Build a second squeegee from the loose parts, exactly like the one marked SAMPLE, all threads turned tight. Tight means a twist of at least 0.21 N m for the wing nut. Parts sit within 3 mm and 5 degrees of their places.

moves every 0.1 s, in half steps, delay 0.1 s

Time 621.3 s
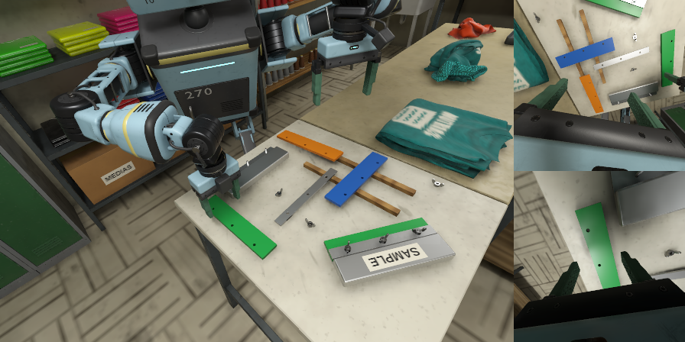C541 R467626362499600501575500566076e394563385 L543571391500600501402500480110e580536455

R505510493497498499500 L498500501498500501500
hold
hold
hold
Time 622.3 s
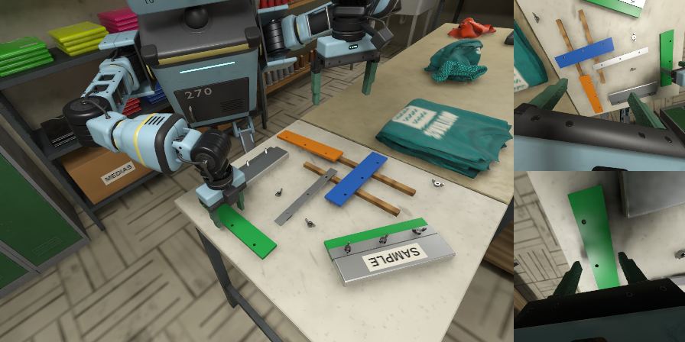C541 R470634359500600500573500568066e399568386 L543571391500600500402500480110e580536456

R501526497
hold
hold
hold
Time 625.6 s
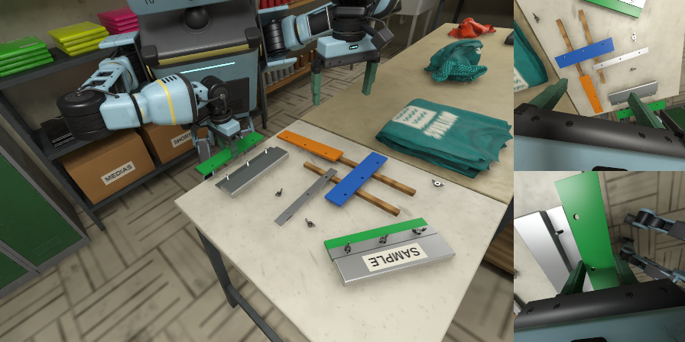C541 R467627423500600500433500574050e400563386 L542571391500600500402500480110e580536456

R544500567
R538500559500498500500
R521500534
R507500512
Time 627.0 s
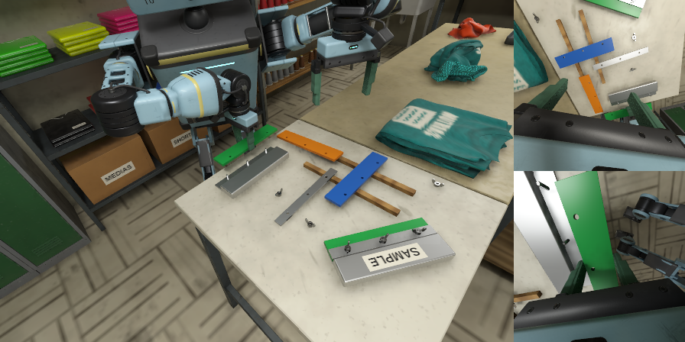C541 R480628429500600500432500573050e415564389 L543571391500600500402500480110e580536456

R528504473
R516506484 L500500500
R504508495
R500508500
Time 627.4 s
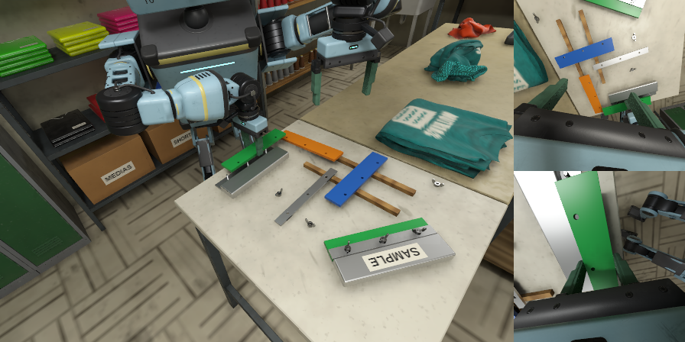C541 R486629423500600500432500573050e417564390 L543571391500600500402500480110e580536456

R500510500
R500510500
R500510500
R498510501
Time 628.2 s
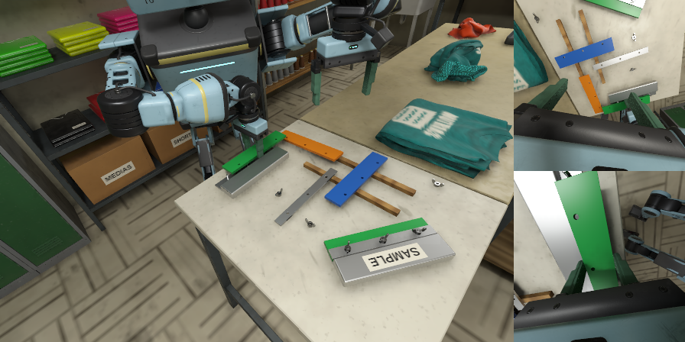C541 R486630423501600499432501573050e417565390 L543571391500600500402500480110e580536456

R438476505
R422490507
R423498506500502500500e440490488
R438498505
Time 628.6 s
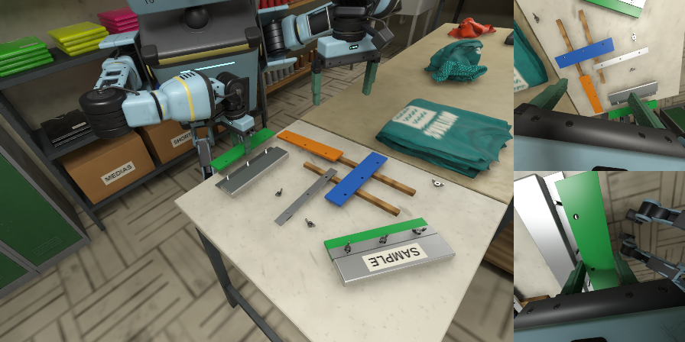C541 R474627425501600500432501573050e407564387 L543571391500600500402500480110e580536456

R465498503
hold
hold
hold
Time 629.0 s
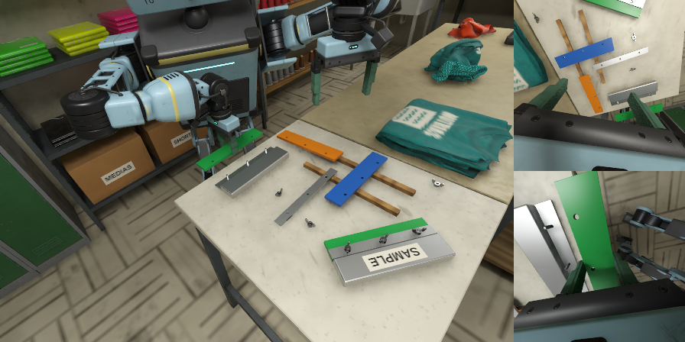C541 R465627425500600500432500574050e400562386 L543571391500600500402500480110e580536456

hold
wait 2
R514500488
R527502474
R537502463
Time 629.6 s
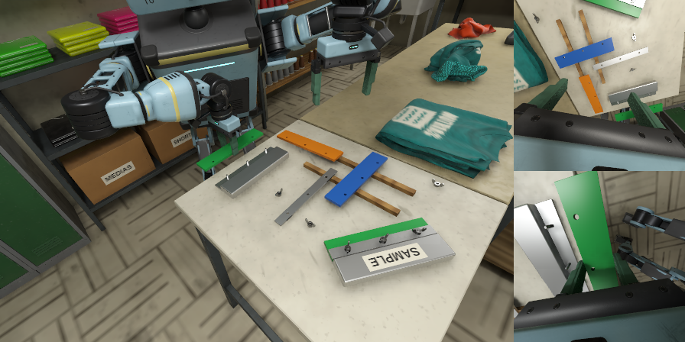C541 R467627424500600500432500574050e401563386 L542571391500600500402500480110e580536456

R542502460
R538504465
R528506473
R516506484
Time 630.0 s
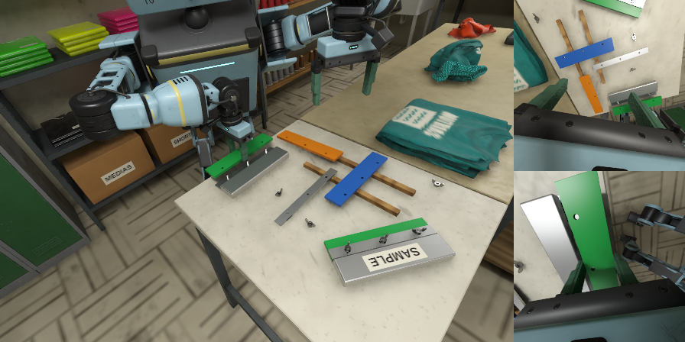C541 R474628417500600500432500574050e404564387 L543571391500600500402500480110e580536456

R506508494
R500510500
R498510501
R498510501
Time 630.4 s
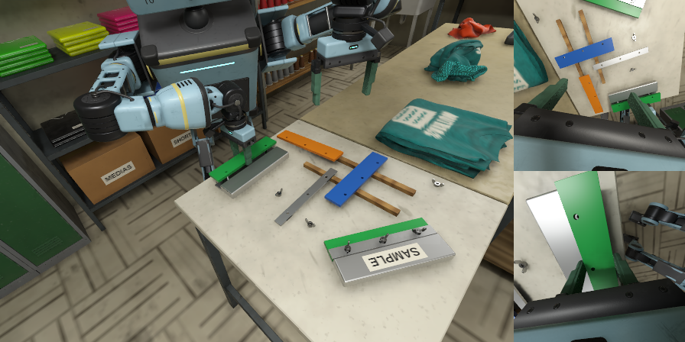C541 R476630415500600500432500574050e405565387 L543571391500600500402500480110e580536456

R500510500
hold
hold
hold
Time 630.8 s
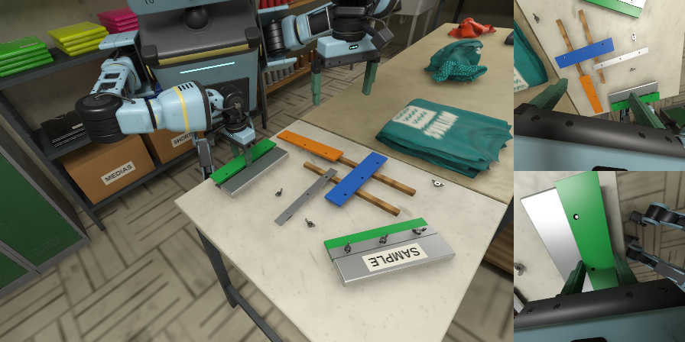C541 R476632415500600500432500574050e405566387 L543571391500600500402500480110e580536456

hold
R500500500500500500510
R500500500500500500505
hold
hold
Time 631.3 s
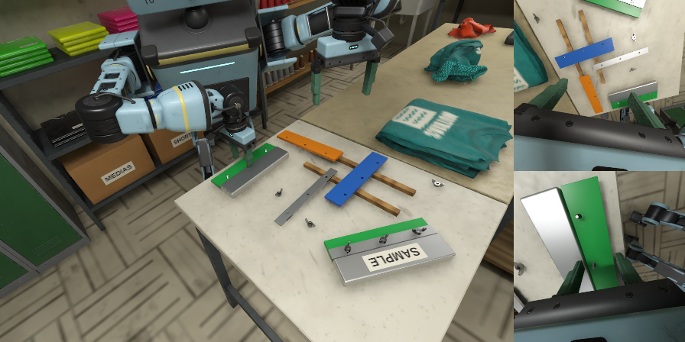C541 R476632415500600500432500574055e405566387 L543571391500600500402500480110e580536456

hold
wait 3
R496466497 L489534492500518500460
R486432492e483456498 L477572483500540500460
R458424473e449450494 L468600479500554500460
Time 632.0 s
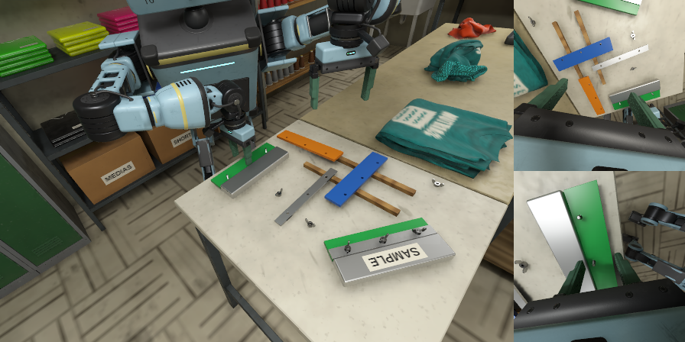C541 R476627414500600500432501574055e405565387 L541576390500600500401500489104e580537455

R426438454e411464493 L461612476499562498460
R403460442e388482496 L459620475499566498468
R394478433e381490505 L460620474500566500500
R391488433e377496514 L464616477500564500500
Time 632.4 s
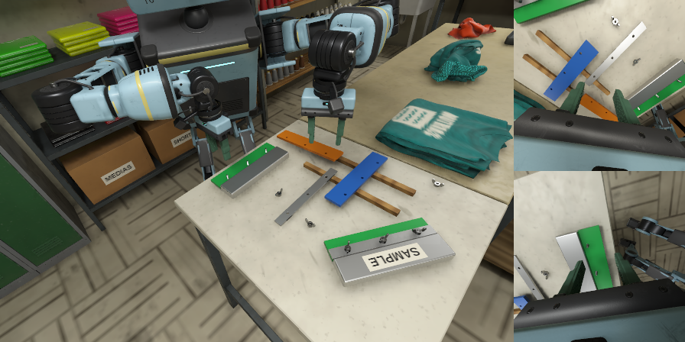C541 R459615404501600500432501573055e388557386 L533600385500600500406500535050e579546448

R392492434 L467606477500558500500
R391492433 L472590483498550501500
R391492433 L481572490498538501500
R391490433499500503500e403498543 L493538495499520498500
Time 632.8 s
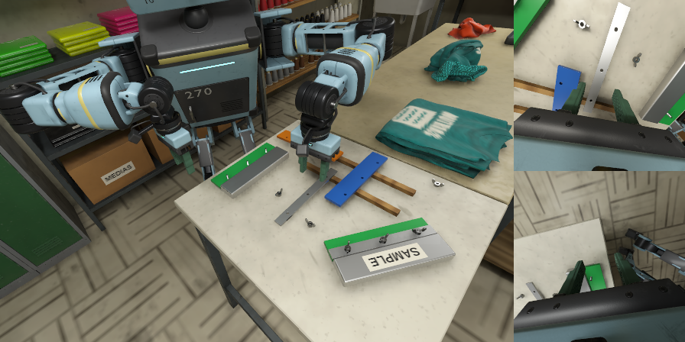C541 R435613390501600500432501573055e361557391 L526622381500600500428499569050e575557441

R394490433 L499512498e494496494
R401490438
R410492445 L500498500498500501500
R427496456
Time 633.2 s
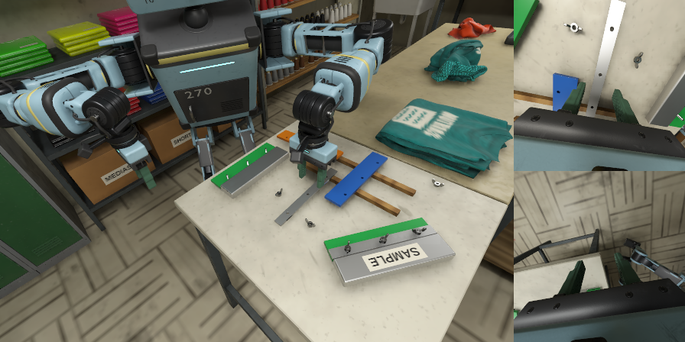C541 R411611376500600500432500573055e339558403 L526625380500600500432500573050e574558439

R446496466
R471498482 L500500500
hold
R499500498
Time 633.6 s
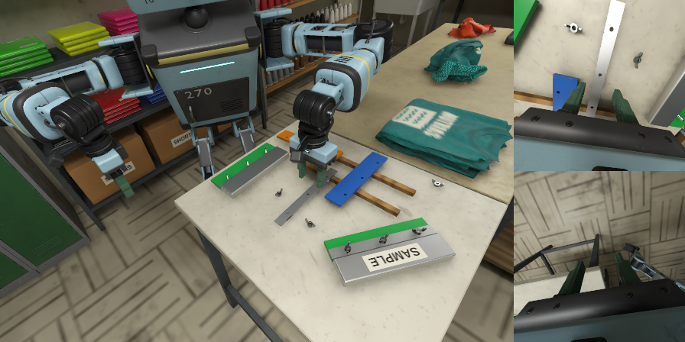C541 R403610371500600500432500573055e335559406 L526625380500600499432500573050e574558439

hold
L500504500502500499490
L501524497506500494500
L500546496510500490500
L501550497509502492500
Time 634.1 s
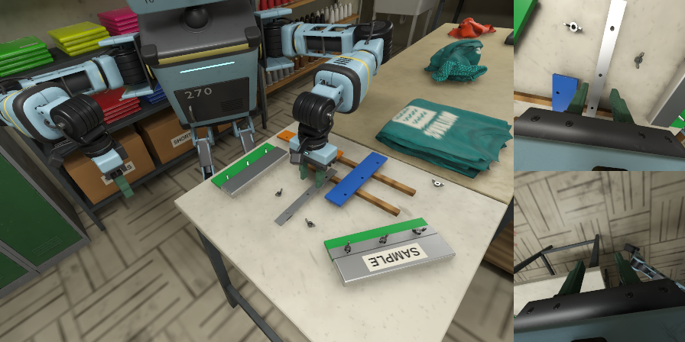C541 R403610371500600500432500573055e335559406 L526627380502600501432500573040e573559438

L503538501
L504522503
hold
hold
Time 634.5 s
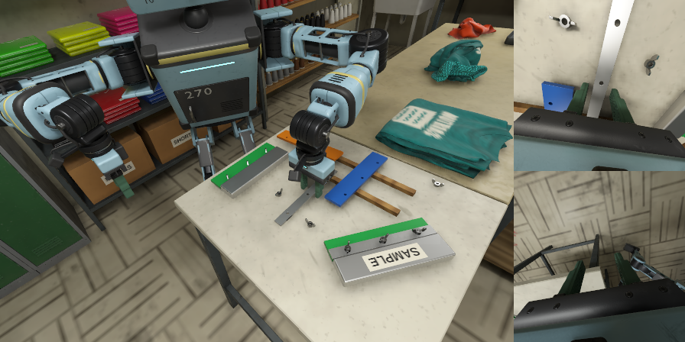C541 R403610371500600500432500573055e335559406 L526635380505600506432499574040e571563435

R500500500
hold
hold
L500500500500500500460
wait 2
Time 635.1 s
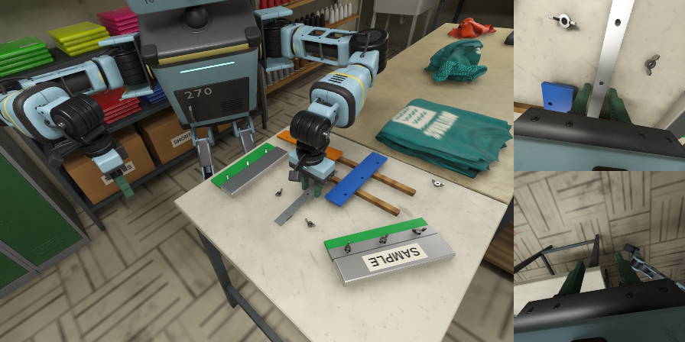C541 R403610371500600500432500573055e335559406 L526635380505600505432500574024e571563435

hold
L497482502
L493448504498500501500
L475428521e505458509
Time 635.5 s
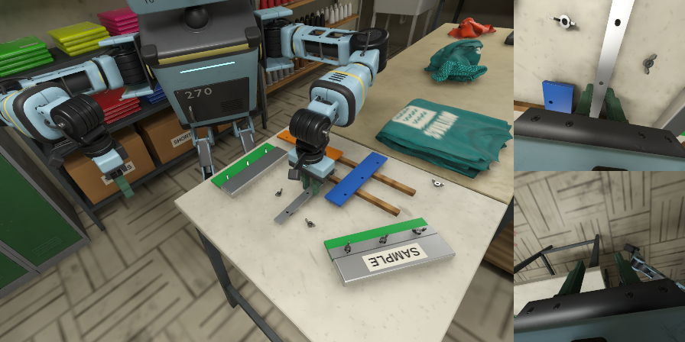C541 R403610371500600500432500573055e335559406 L526632380505600505432500574023e571563436

L446434551498498501500
L420456574498500501500
L410482585497500504500
L405496585e485490485
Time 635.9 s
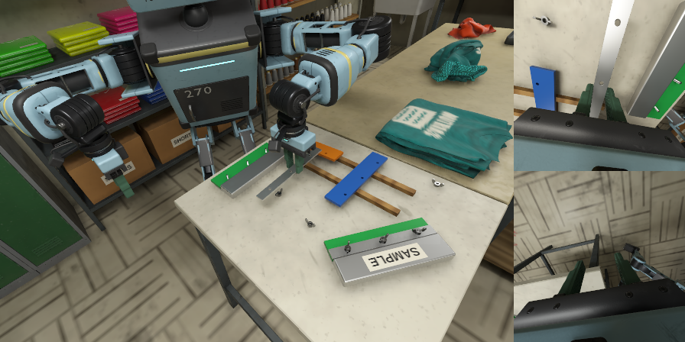C541 R403610371500600500432500573055e335558406 L513621392505600503432501573023e572555437

L404500586500500504500e475490475
L403500589499500503500e465494469
L405498588497500504500e456494463
L408502586e446494457
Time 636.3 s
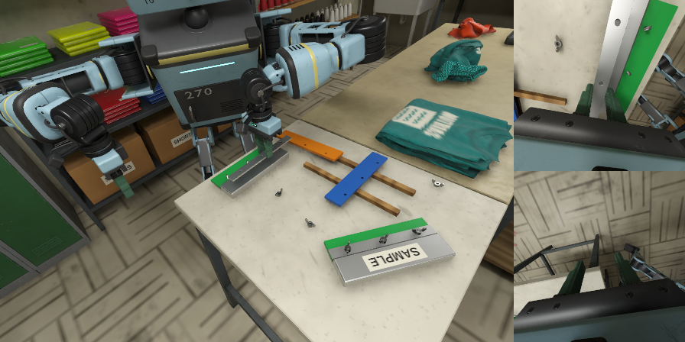C541 R403610371500600500432500573055e335559406 L493620411503600501432501573023e567554433

L412508581500500504500e436498456
L427520566500500504500
L451534543499500503500
L474534524
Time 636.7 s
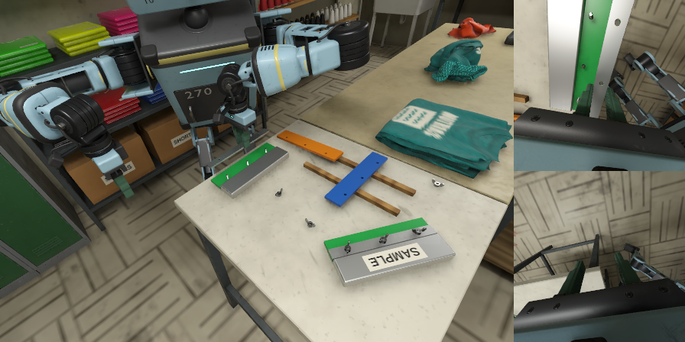C541 R403610371500600500432500573055e335559406 L476625428501600500432501573023e551555422

L491518509
hold
hold
hold
hold
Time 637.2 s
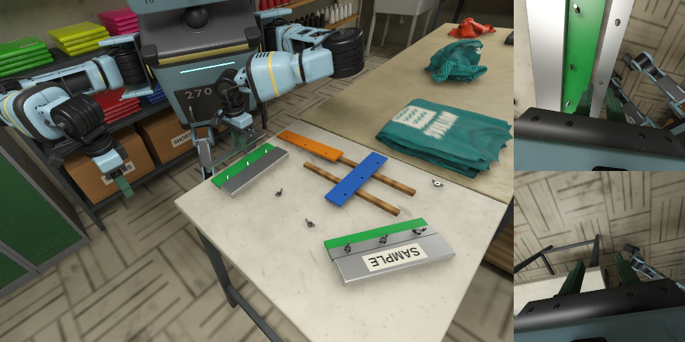C541 R403610371500600500432500573055e335559406 L475627429500600500432500573023e550556421

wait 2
L510500485
L520502470
L530502460
L535502455
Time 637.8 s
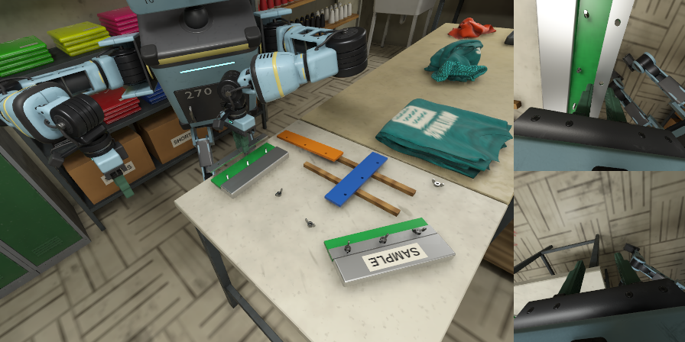C541 R403610371500600500432500573055e335559406 L479627424500600500432500573023e554557423

L530504460
L522508469
L513508482
L503508494
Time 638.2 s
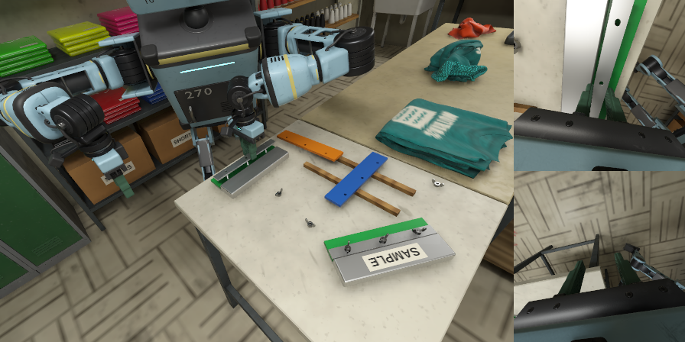C541 R403610371500600500432500573055e335559406 L483629417500600500432500573023e559558426

L500510500e497498499
L500510500
L500508500
L500510500498502501500
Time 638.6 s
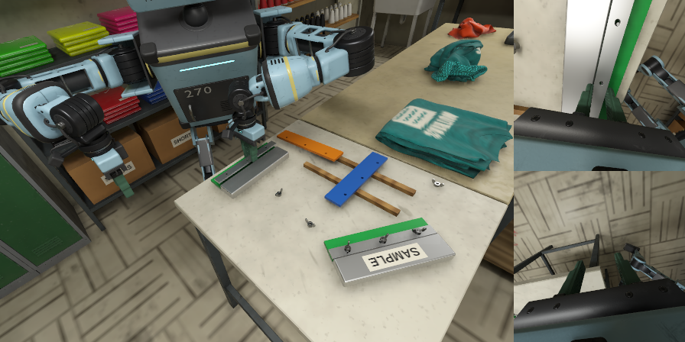C541 R403610371500600500432500573055e335558406 L483630417500600500432500573023e558558426

hold
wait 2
L500502500
L500504500500500500510
L500504500500500500506
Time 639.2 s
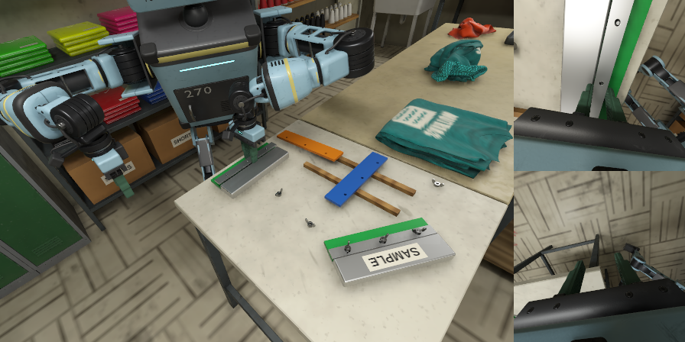C541 R403610371500600500432500573055e335558406 L483631417500600500432500573023e558559426

hold
L500500500
hold
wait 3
L507470487500482500521
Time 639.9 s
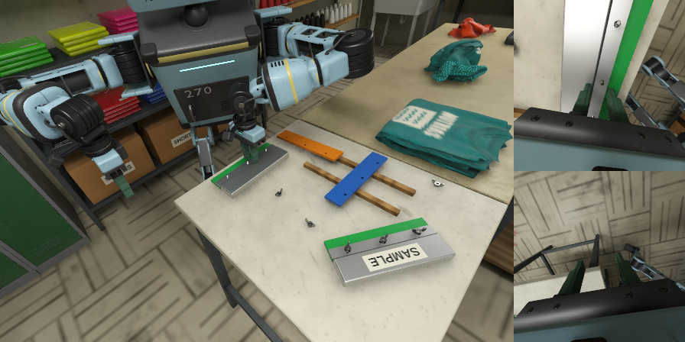C541 R403610371500600500432500573055e335558406 L484632417500600500432500573029e558559426

L517446470500458500500
L537452438500428500500
L555474410501406502500e522486520
L565488395501394502500e518492515
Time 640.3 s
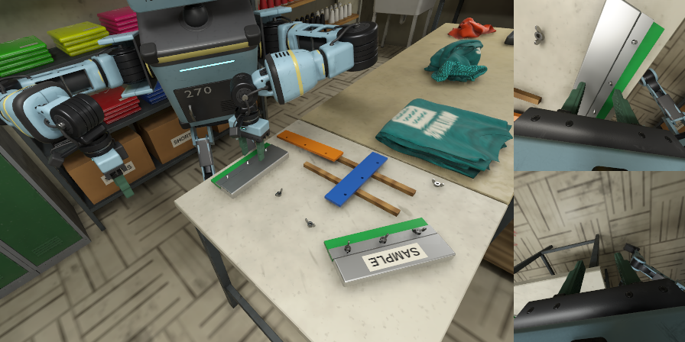C541 R403610371500600500432500573055e335558406 L489623407500600500409500542050e563555429

L566498392500392500500e508498507
L562510399500398500500e499508498
L555518410500406500500
L538538437499420498500
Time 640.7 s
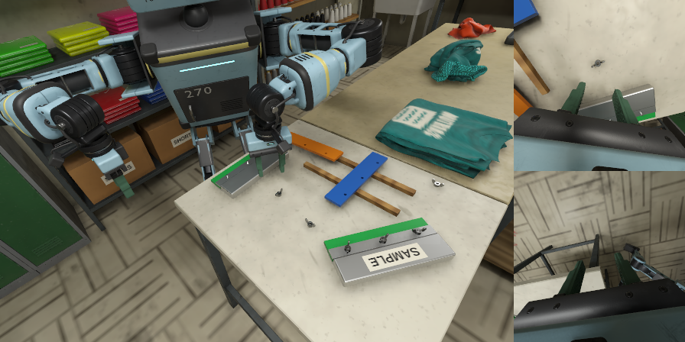C541 R403610371500600500432500573055e335558406 L502623385499600501406500466050e563556430

L519548469499440498500
L506534490497468499500
L501512497
hold
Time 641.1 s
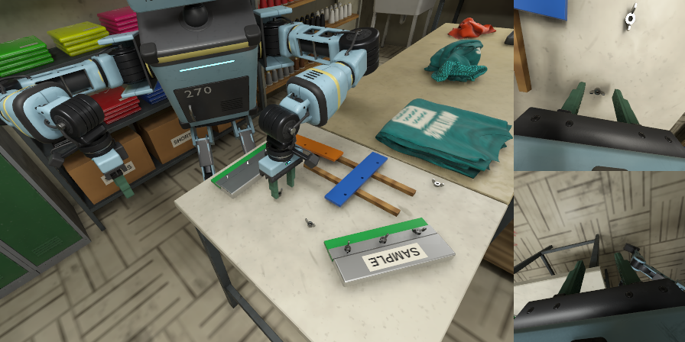C541 R403610371500600500432500573055e335558406 L506631378500600500425500434050e562560429

L500500500500500500500
hold
hold
hold
L489510513500492500493
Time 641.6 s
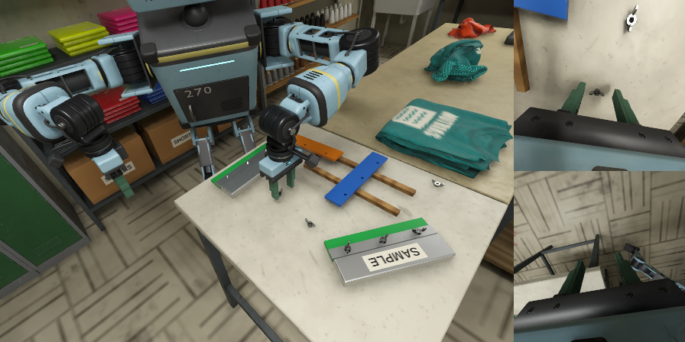C541 R403610371500600500432500573055e335558406 L506631378500600500425500433050e563560429

L480522522500482500500
L485530518500484500500e495510496
L493530508500490500500e495510496
L499524503e500506500
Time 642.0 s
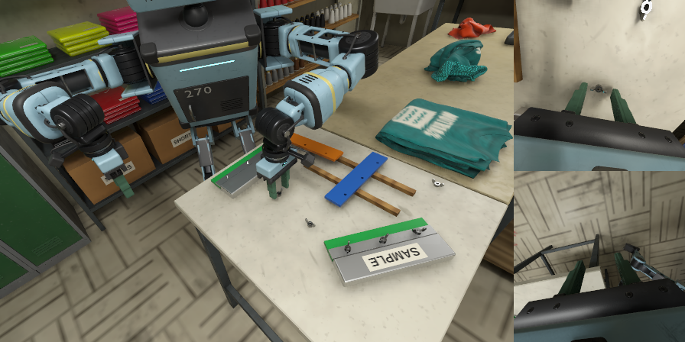C541 R403610371500600500432500573055e335558406 L503635381500600500432500427043e562561428

L500514500
L500510500
L500510500
L500512500
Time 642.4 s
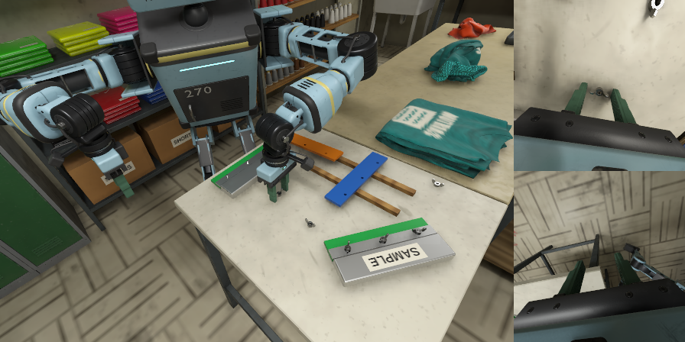C541 R403610371500600500432500573055e335558406 L503638382500600500433500426044e562562428

hold
hold
L500498500
L498488501
L500486500
